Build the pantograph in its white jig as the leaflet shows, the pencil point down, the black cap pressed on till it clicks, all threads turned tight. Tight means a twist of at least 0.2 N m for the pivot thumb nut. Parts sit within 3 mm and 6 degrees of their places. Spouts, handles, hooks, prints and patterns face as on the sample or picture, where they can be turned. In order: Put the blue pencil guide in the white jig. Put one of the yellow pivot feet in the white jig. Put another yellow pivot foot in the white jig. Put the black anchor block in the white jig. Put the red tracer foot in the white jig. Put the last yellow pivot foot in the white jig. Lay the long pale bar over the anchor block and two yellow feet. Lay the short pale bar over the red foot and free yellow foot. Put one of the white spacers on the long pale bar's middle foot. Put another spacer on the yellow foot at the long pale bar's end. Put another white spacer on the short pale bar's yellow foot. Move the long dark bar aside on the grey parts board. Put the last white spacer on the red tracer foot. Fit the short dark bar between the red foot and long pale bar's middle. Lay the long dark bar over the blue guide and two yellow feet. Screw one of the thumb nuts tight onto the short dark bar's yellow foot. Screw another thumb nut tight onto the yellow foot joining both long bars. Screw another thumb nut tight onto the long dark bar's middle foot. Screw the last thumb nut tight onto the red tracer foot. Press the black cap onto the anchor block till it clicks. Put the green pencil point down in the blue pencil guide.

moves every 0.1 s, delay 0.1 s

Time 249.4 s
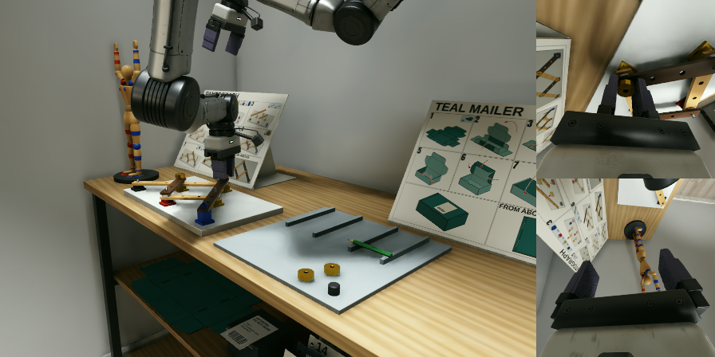C515 R465491547465593513452494413094e552474511 L468574521500600500453500412025e454517441

hold
L500500500500518500500
L500500500500538500500
L500500500500550500500
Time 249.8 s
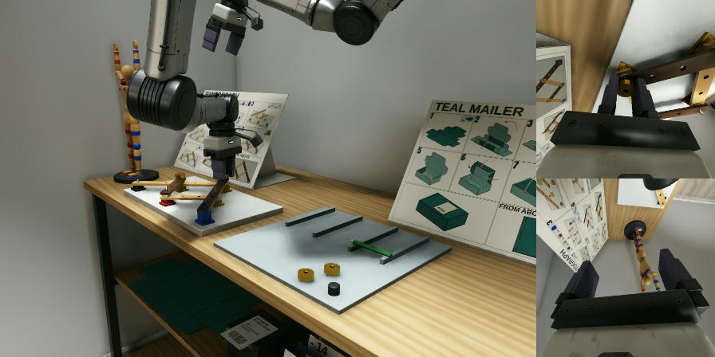C515 R465491547465593513452494413094e552474511 L468574521500600500438500422025e452516442

L500501500500556500500
L500501500500559500500
L500501500500560500500
L500501500500560500500
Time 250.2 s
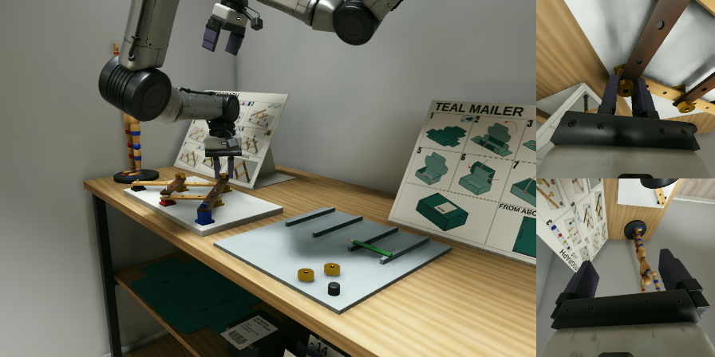C515 R465491547465593513452494413094e552474511 L468574521500600500400500494024e438512446

L500501500500559500500
L500501500500559500500
L500501500500559500500
L499501500500560500500
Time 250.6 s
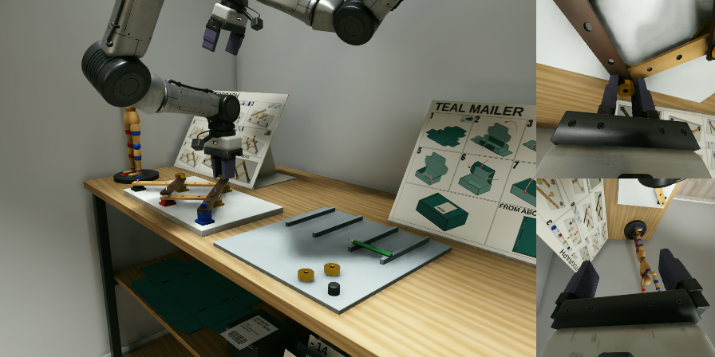C515 R465491547465593513452494413094e552474511 L468574521500600500432500573024e427505454

L499501500500560500500
L499501500500559501500
L499501500500559501500
L499501500500559501500
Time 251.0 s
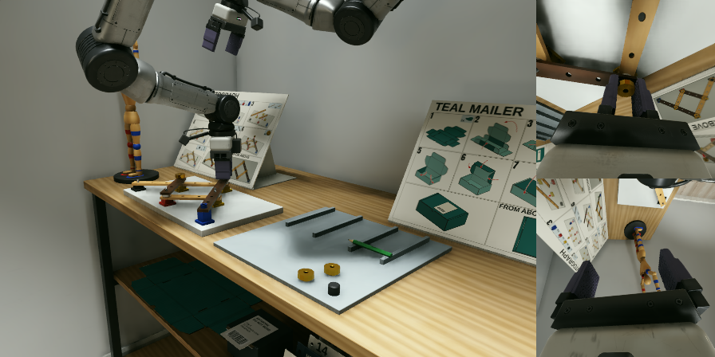C515 R465491547465593513452494413094e552474511 L468574521500600500514500599024e420498461

L499501500500560501500
L499501500500560501500
L499501500500560500500
L499501500500559500500
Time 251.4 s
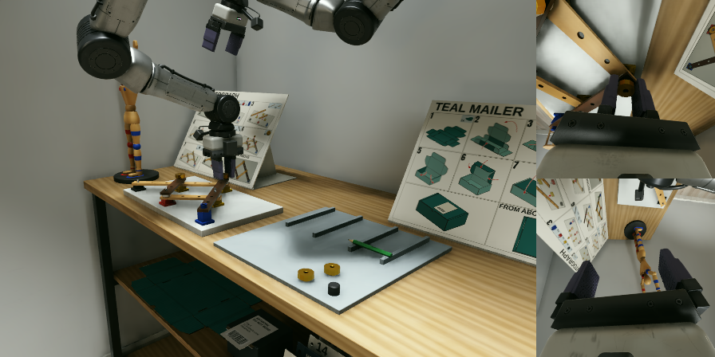C515 R465491547465593513452494413094e552474511 L468574521500600500586500551024e416492469

L499501500500559501500
L499501500500560501500
L499501501500559501500
L500501501500553500500
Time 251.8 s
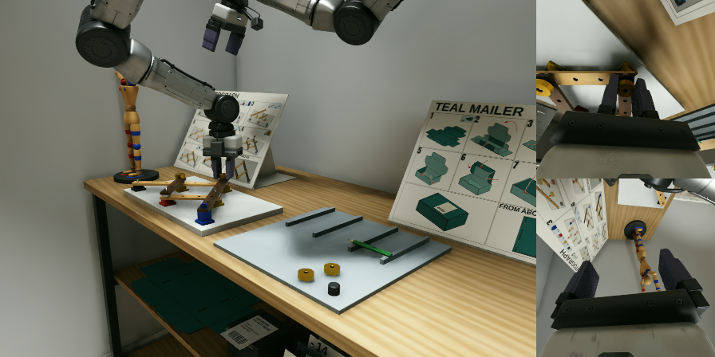C515 R465491547465593513452494413094e552474511 L468574521500600500594499466024e414486475

L500501501501545500511
L500501500501527500500
hold
L500501501500501501500
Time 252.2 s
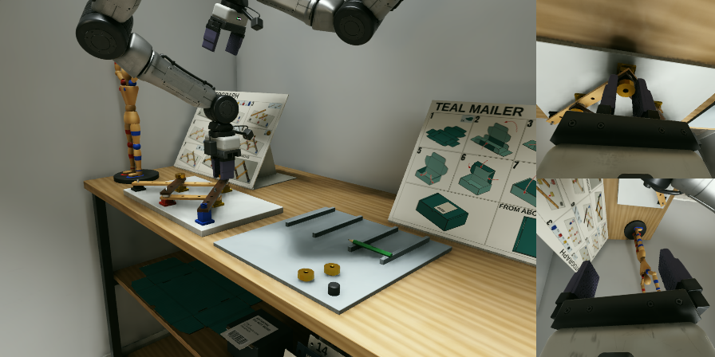C515 R465491547465593513452494413094e552474511 L468574520500600500564500423031e414482480

L501500501500497501500
L501499501500483500500
L501500500500467500500
L500500500500453500500
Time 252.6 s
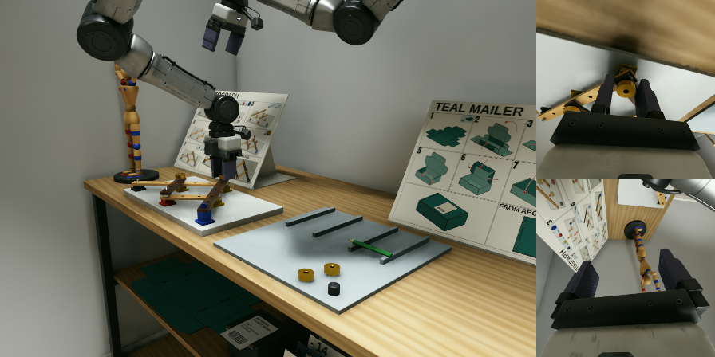C515 R465491547465593513452494413094e552474511 L468574521500600500576500435035e414482480

L501500500500444500500
L500500500501441500500
L500500500501441500500
L500500500500441500500
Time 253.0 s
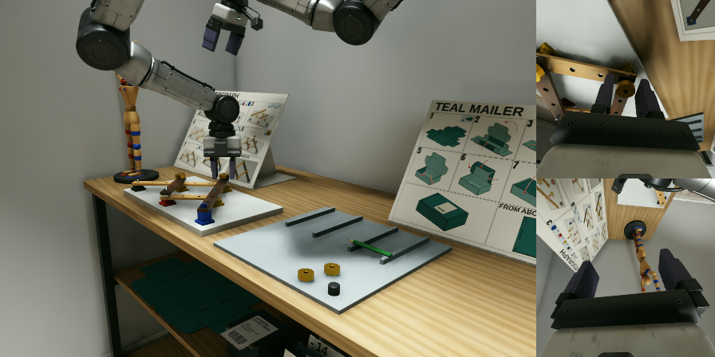C515 R465491547465593513452494413094e552474511 L468574521500600500599500511035e415487474

L500500500500440500500
L500500500500440500500
L500500500500440500500
L501500500500441500500
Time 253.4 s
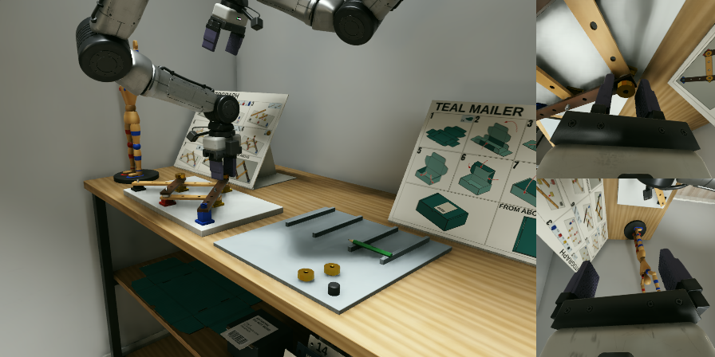C515 R465491547465593513452494413094e552474511 L468574521500600500554500584035e417493467

L500500500500441500500
L500500500500440500500
L500500500500440501500
L501500500500441500500
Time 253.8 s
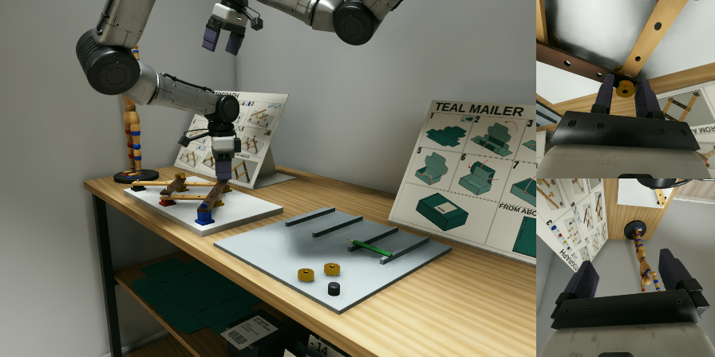C515 R465491547465593513452494413094e552474511 L468574521500600500468500595035e421499460

L500500500500441500500
L500500500500440500500
L500501500500440500500
L501501500500441500500
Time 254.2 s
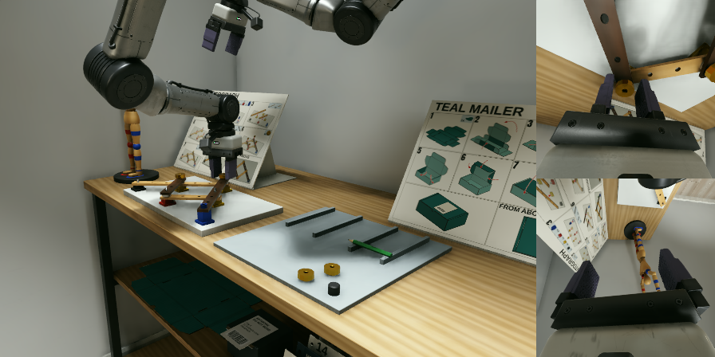C515 R465491547465593513452494413094e552474511 L468574521500600500406500535035e429506452

L500500499500441501500
L500500500500440501500
L500500500500441500500
L501500500500441500500
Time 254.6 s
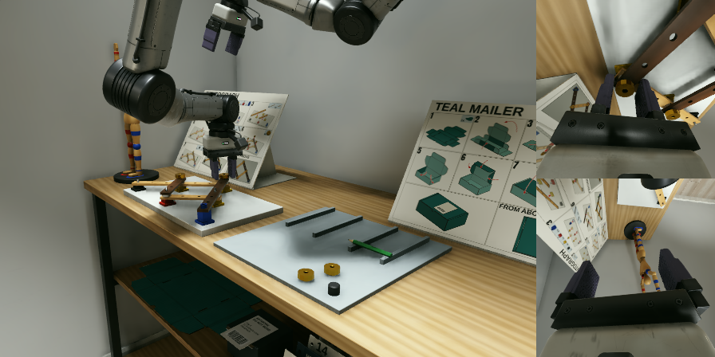C515 R465491547465593513452494413094e552474511 L468574521500600500414500449035e440513445

L500500500500442501500
L500500500500448501500
L500500500500458500465
L500500500501476500500
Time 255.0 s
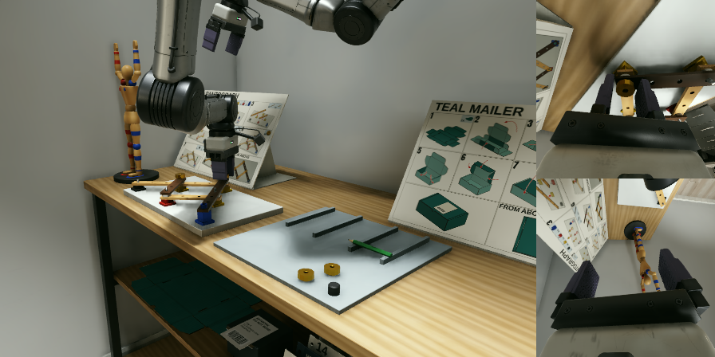C515 R465491547465593513452494413094e552474511 L468574521500600499477499403035e456517441

hold
L500499501500499501500
hold
hold
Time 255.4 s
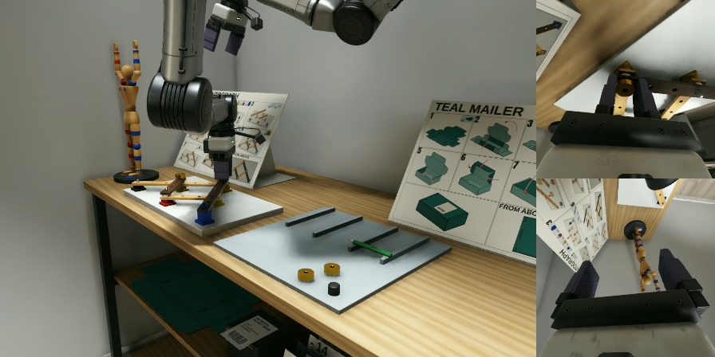C515 R465491547465593513452494413094e552474511 L468574521500600500491500400025e460518440

hold
hold
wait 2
L500500500500517499500
L500501500500536499500
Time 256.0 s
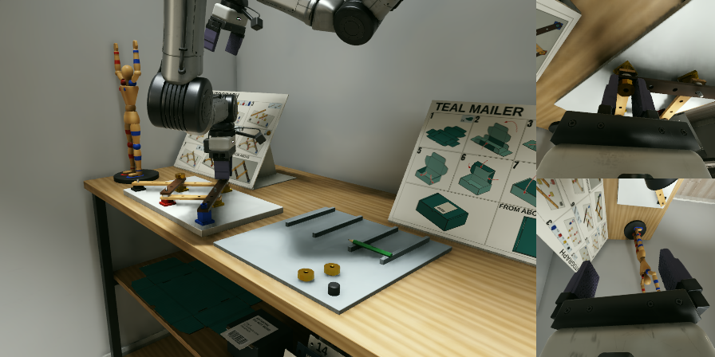C515 R465491547465593513452494413094e552474511 L468574521500600500488500401024e460518440

L500501500500549500500
L500501500500555500500
L500501500500558500500
L500501499500559500500
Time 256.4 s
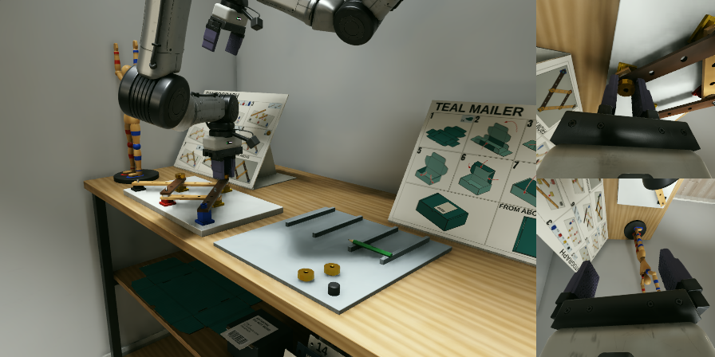C515 R465491547465593513452494413094e552474511 L468574521500600500424500435024e448515443

L500501499500560500500
L500501499500560500500
L500501499500559500500
L500501499499559500500
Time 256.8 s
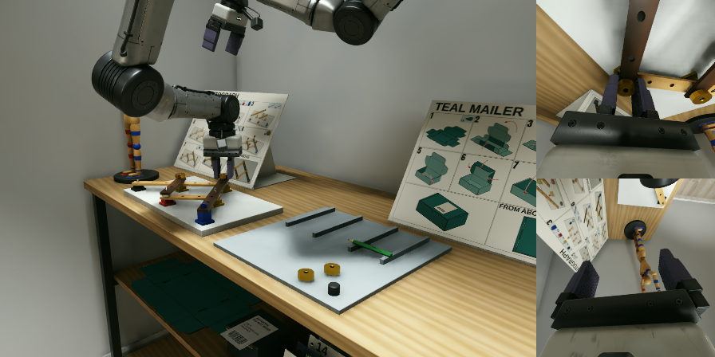C515 R465491547465593513452494413094e552474511 L468574521500600501402500518024e434510448

L499501499499560501500
L499501499500560501500
L499501499500559500500
L499501499500559500500
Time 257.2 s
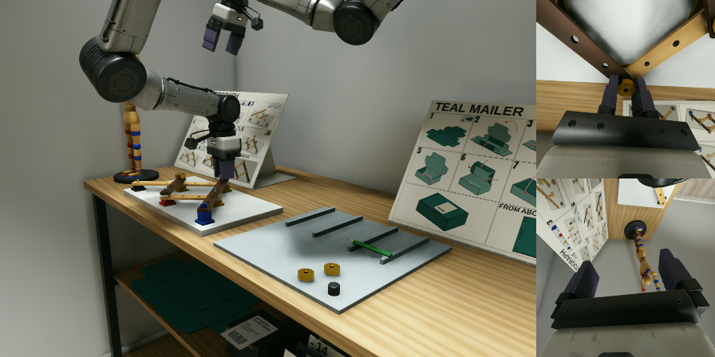C515 R465491547465593513452494413094e552474511 L468574521500600500452500588024e425503456

L499501500500560501500
L499501500500560501500
L499501500500559501500
L499501500500559501500
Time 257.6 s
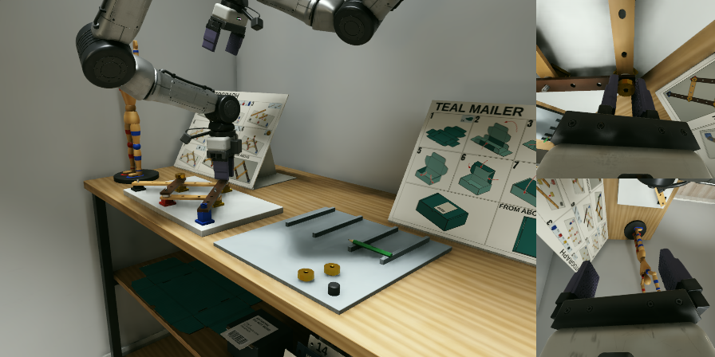C515 R465491547465593513452494413094e552474511 L468574521501600500538500592024e419496464

L499501501500560501500
L499501501500560500500
L499501501500560500500
L499501501501560500500
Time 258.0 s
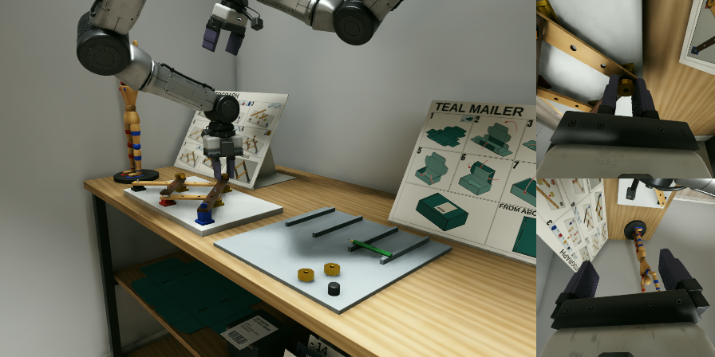C515 R465491547465593513452494413094e552474511 L468574520501600499596500529024e415490471

L499501501501559501500
L500501501501558501500
L500501501500552500500
L500501501500543500511
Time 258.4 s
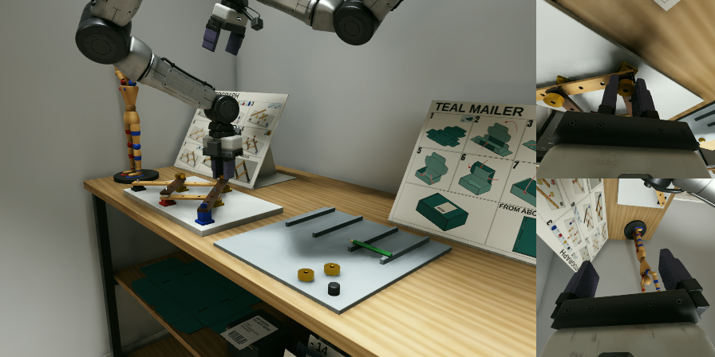C515 R465491547465593513452494413094e552474511 L468574520500600500584500446024e414484477

L500501501501525501500
hold
L501501501500501500500
L502500501500497500500
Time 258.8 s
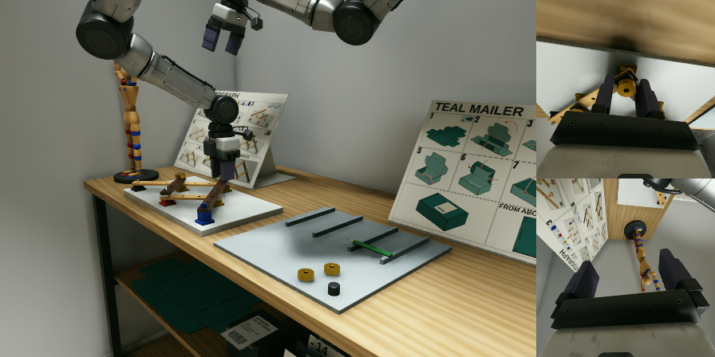C515 R465491547465593513452494413094e552474511 L467575520500600500564500423035e414482480

L501499501500480500500
L501500500500461500500
L500500500500449500500
L500500500500444500500
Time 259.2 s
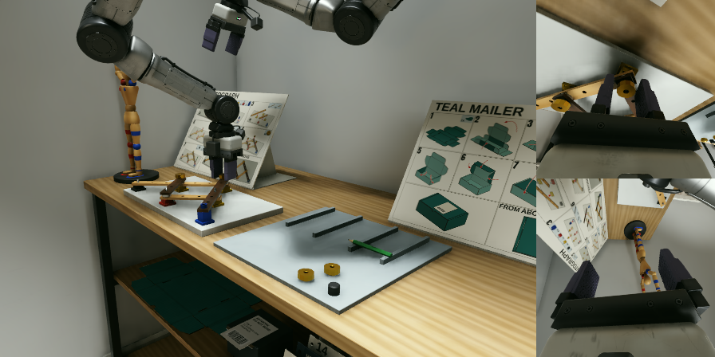C515 R465491547465593513452494413094e552474511 L468575521500600500588500453035e414484478

L500500500500441500500
L500500500500440500500
L500500500500440500500
L500500500500441500500
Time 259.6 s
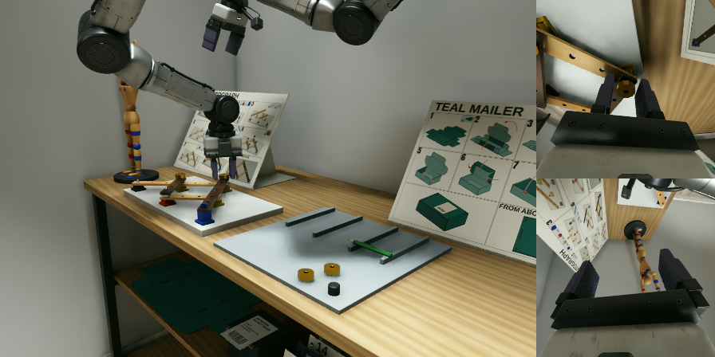C515 R465491547465593513452494413094e552474511 L468574521500600499593500538035e415489472

L500500500500441501500
L501500500500440501500
L501500500501440500500
L500500500501441500500
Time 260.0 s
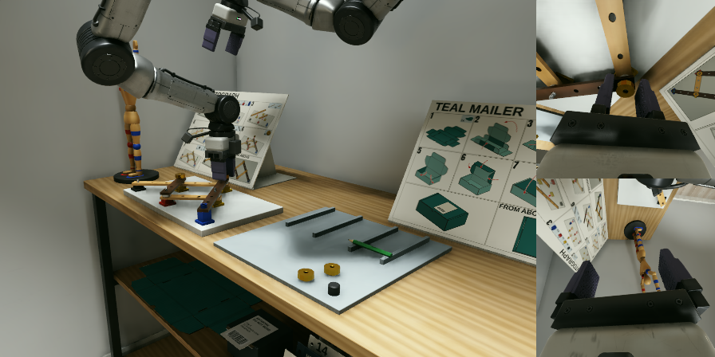C515 R465491547465593513452494413094e552474511 L468574521500600500529500596035e418495465

L500500500500441500500
L500500500500441500500
L500500500500441500500
L500500499500440500500
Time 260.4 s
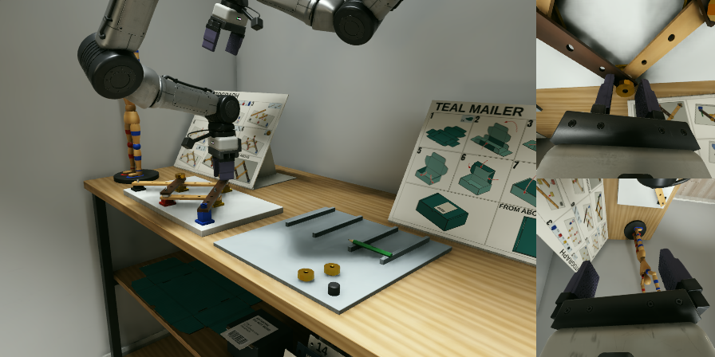C515 R465491547465593513452494413094e552474511 L468574521500600500444500583035e423501458

L500500500500440500500
L501500500500441500500
L500501500500441500500
L500501500500441501500
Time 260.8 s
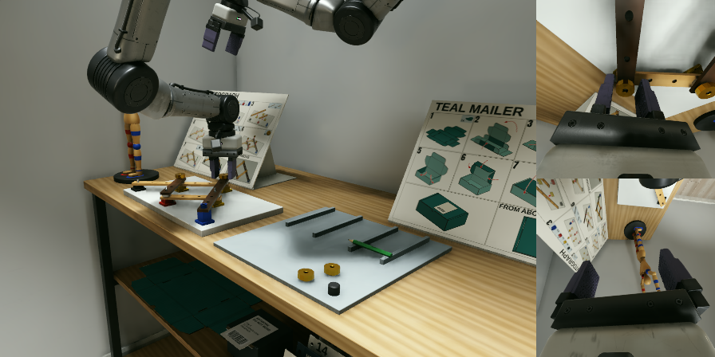C515 R465491547465593513452494413094e552474511 L468574521500600500400500509035e431508450

L500500500500445501500
L501500500500453500465
L500500500500472500500
hold
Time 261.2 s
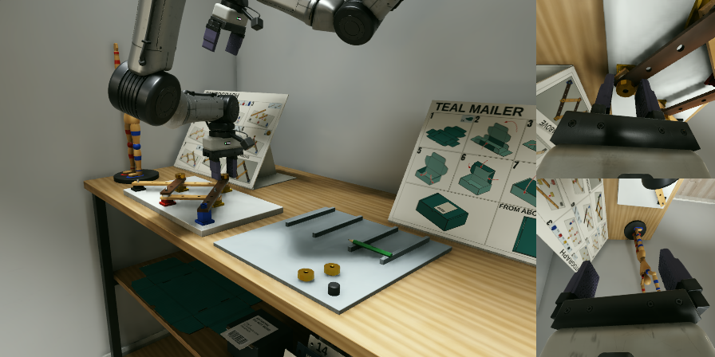C515 R465491547465593513452494413094e552474511 L468574521500600500421500439035e443514444

hold
L500500500500500500500
hold
hold
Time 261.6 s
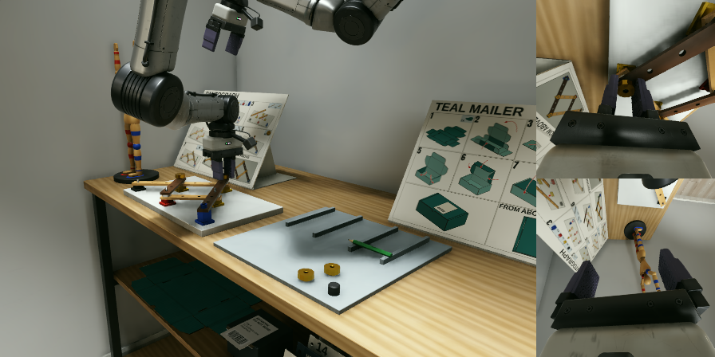C515 R465491547465593513452494413094e552474511 L468574521500600500423500436025e445514444

hold
L500500500500520500500
L500500500500541500500
L500500500500553500500
L500501500500557500500
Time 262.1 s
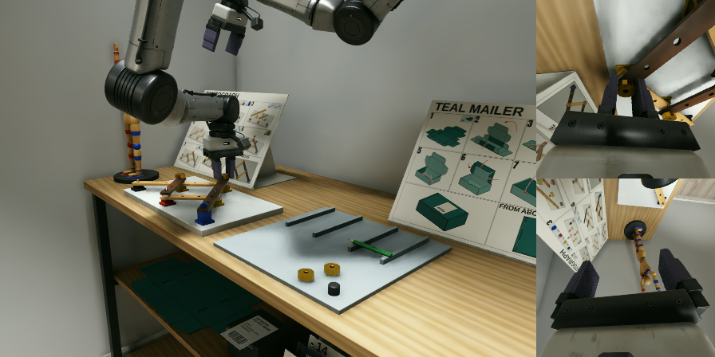C515 R465491547465593513452494413094e552474511 L468574521500600500408500461024e440512446

L500501500500559500500
L500501500500559500500
L500501500500559500500
L500501500500560500500
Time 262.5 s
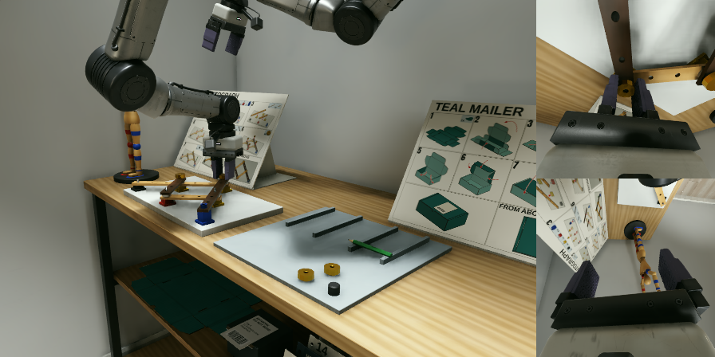C515 R465491547465593513452494413094e552474511 L468574521500600500411500545024e429506452

L500501500500560500500
L500501500500559500500
L499501500500559500500
L499501500500560500500
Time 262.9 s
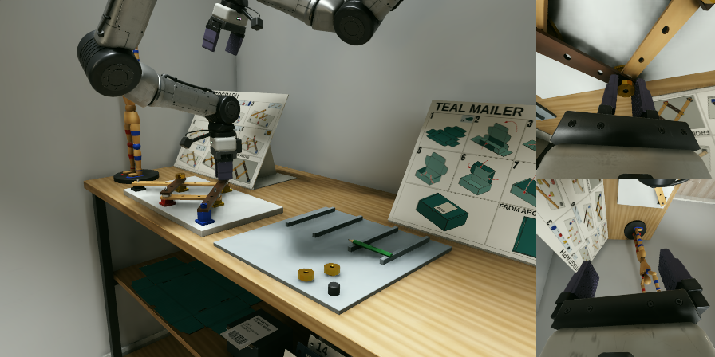C515 R465491547465593513452494413094e552474511 L468574521500600500478500598024e421499460

L499501500500559501500
L499501500500559501500
L499501500500560501500
L499501500500559501500
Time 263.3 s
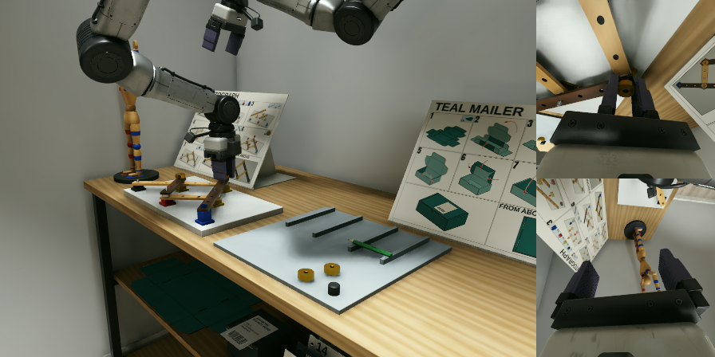C515 R465491547465593513452494413094e552474511 L468574521500600500562500579024e417493467

L499501500500555501500
L499501500500548500500
L499501500500530500500
hold
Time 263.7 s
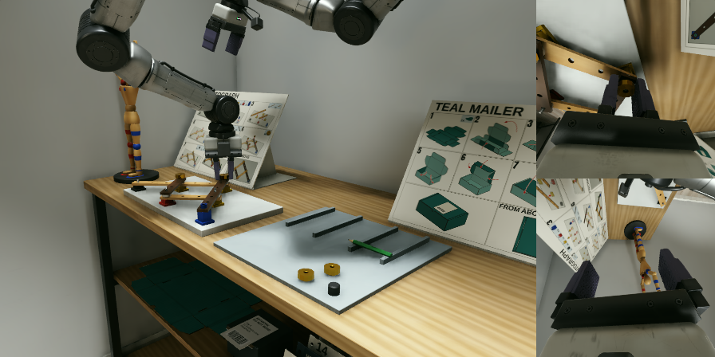C515 R465491547465593513452494413094e552474511 L468574521500600500599500511024e415488473

hold
hold
L499501500500501501512
hold
hold
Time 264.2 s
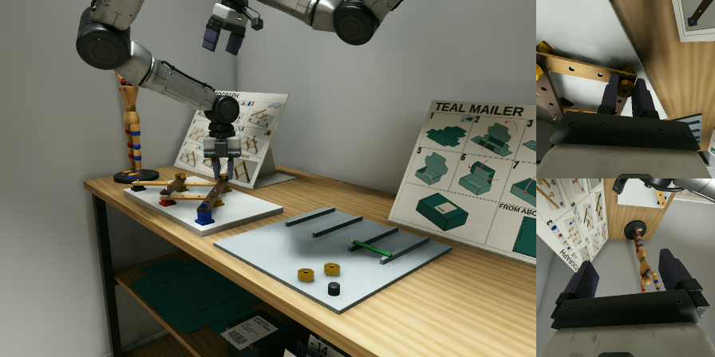C515 R465491547465593513452494413094e552474511 L468574521500600500600500502025e415487474

hold
L500500500500501500500
hold
L501500501
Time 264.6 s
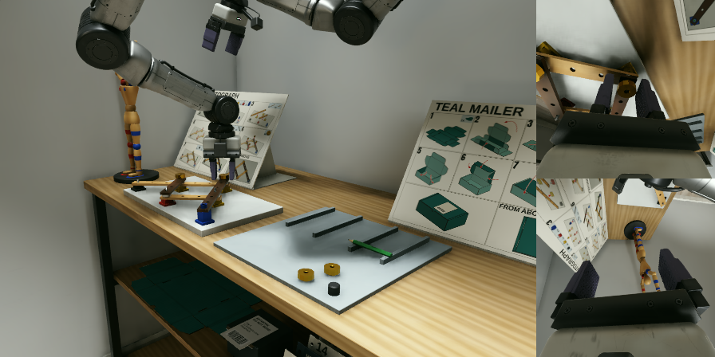C515 R465491547465593513452494413094e552474511 L468575520500600500600500501037e415487474

hold
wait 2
L500497500
L500493499
L500488498500499500500
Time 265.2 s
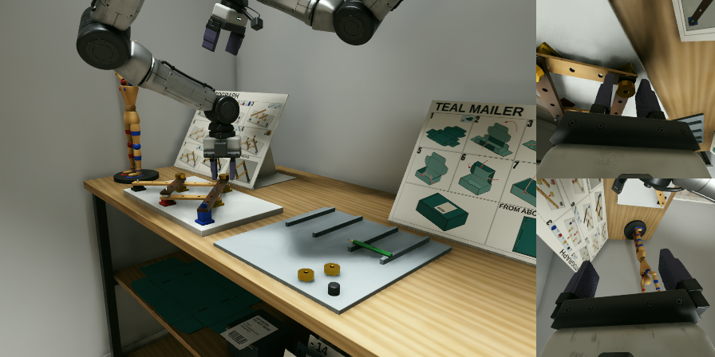C515 R465491547465593513452494413094e552474511 L468574521500600500600500501037e415487474

L502484496500497500500
L505483488500492500500
L508484478500487500500
L512489465500480500500
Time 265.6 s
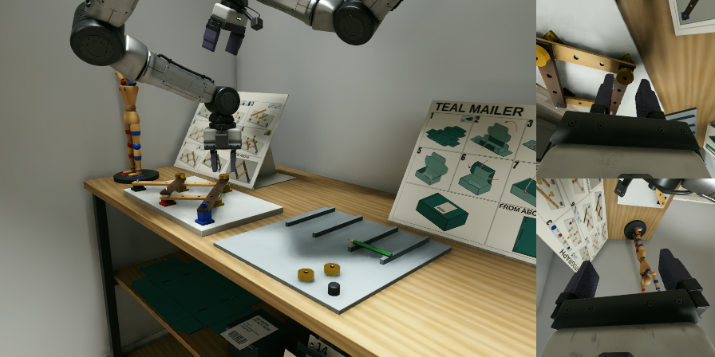C515 R465491547465593513452494413094e552474511 L469568518500600500600500507037e412485473

L516494456500474500500
L519499448500468500500
L521502443500465500500
L522504440500464500500
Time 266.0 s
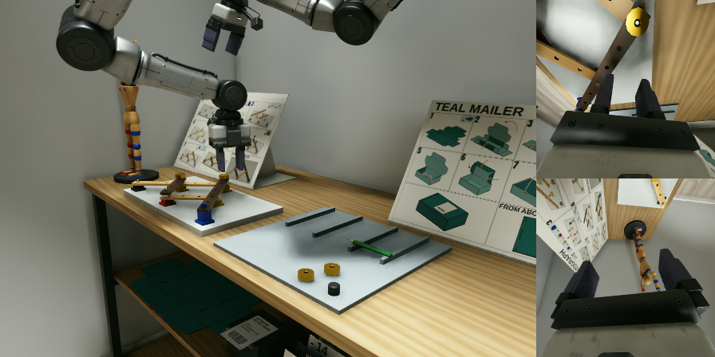C515 R465491547465593513452494413094e552474511 L476565501500600500590500543037e410489463

L522505440500464500500
L522505441499463500500
L522504441500463500500
L521504441500464500500
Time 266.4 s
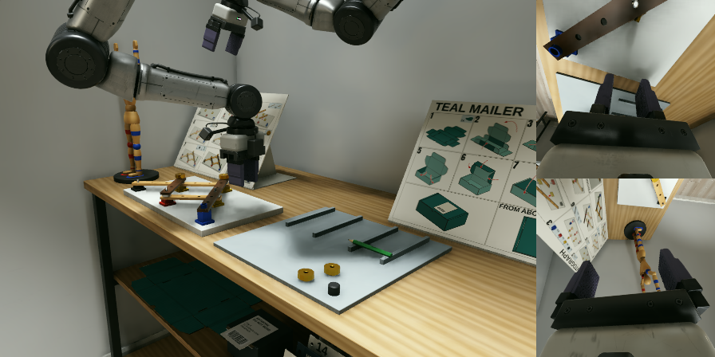C515 R465491547465593513452494413094e552474511 L486566475500600500556500583037e414497446

L521504440500464500500
L521504440500463500500
L522504440500463500500
L522504441500464500500
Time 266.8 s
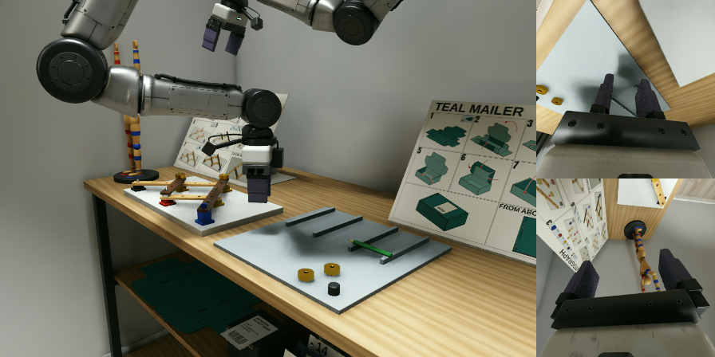C515 R465491547465593513452494413094e552474511 L496568450500600500504500600037e421503423

L521504441500464500500
L521504441500464500500
L521504442500465500500
L519506448500468500500
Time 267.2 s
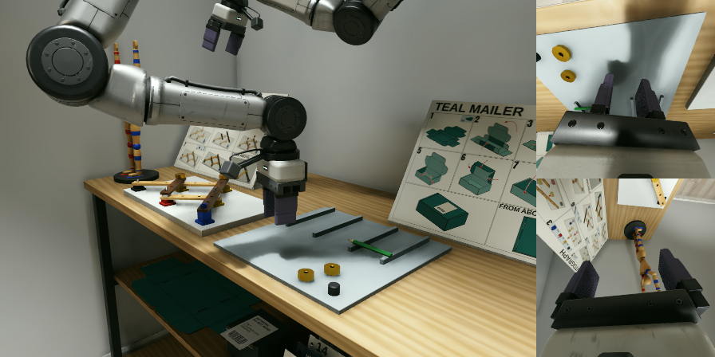C515 R465491547465593513452494413094e552474511 L506570425500600500452500588037e432502398

L516507455500472500500
L512508466500479500500
L508507476500486500500
L505506488500492500500
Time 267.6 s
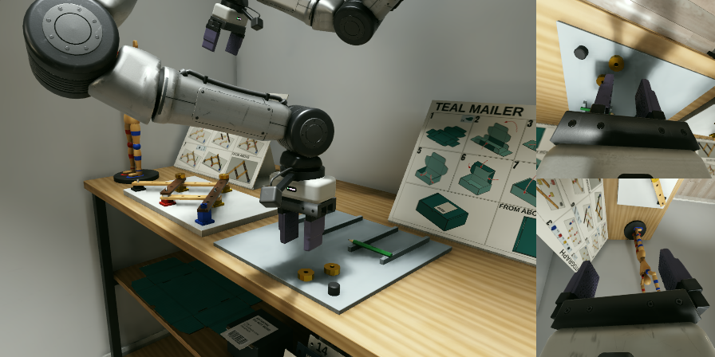C515 R465491547465593513452493413094e552474511 L514573405500600500421500561037e442497380

L502505495
L501503499500499499500
hold
hold
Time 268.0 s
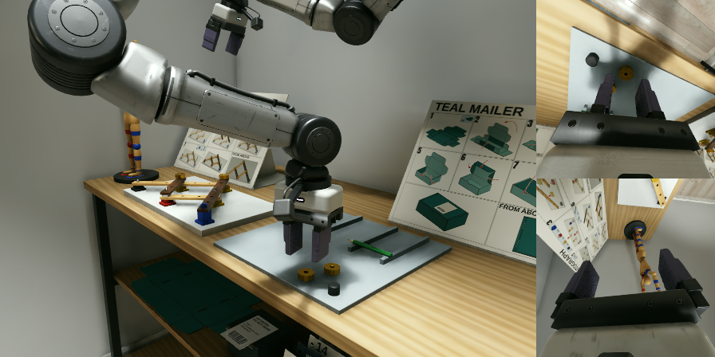C515 R465491547465593513452494413094e552474511 L516575402500600500416500555037e445496378

hold
hold
L500504500
L500508500
L500513501
